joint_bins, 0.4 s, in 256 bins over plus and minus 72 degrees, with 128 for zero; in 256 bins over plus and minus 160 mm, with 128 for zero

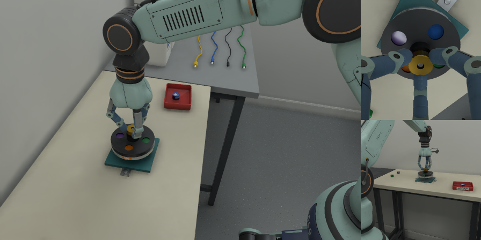R joints 6 27 76 1 65 168, 552 -61 91, 0 0 -100, -100 -9 0, 23, tips 0 -20 146, 17 10 146, -17 9 146. Torso joints 157. Camera 392 411 547, 7 -76 -65, -98 -16 8

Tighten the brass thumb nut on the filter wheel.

128 128 128 128 128 121 54 128 120 130 138 132 131 117 135 132 128
